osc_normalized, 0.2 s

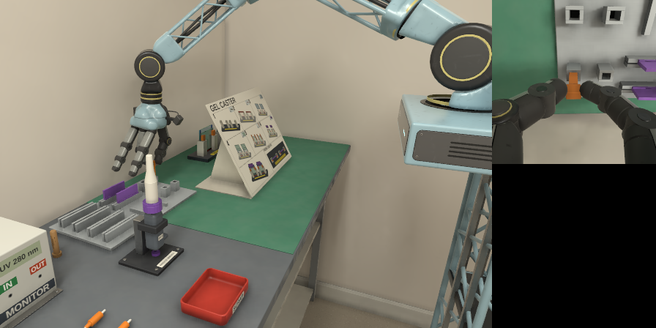R 844 39 93, 4 -1 -100, 14 99 -1, 13, tips 0 -20 175, 30 119 162, 0 17 178, -30 119 162. Base. Camera 245 932 468, 30 -89 -34, -94 -33 3

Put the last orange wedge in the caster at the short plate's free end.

[0.000, 0.000, 0.083, 0.000, 0.000, 0.000, 1.00, 0.000, 0.000, 0.000, 0.000, -0.030, 0.019, 0.000, 0.000, 0.000, 0.000, -0.031, 0.024, 0.000, 0.000, 0.000]
